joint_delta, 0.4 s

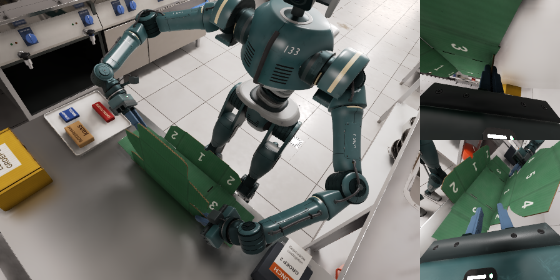R joints 59 56 -68 82 133 -68 45, 490 -199 120, -3 85 -53, 62 43 65, 32. L joints 57 38 -65 68 110 -66 -73, 548 148 41, 2 -72 -70, 100 6 -4, 2. Torso joints 460. Base. Camera 798 281 806, -51 -33 -79, -67 73 13

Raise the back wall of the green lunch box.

R522405461285609424729502 L503501495504491502506499 B500500500
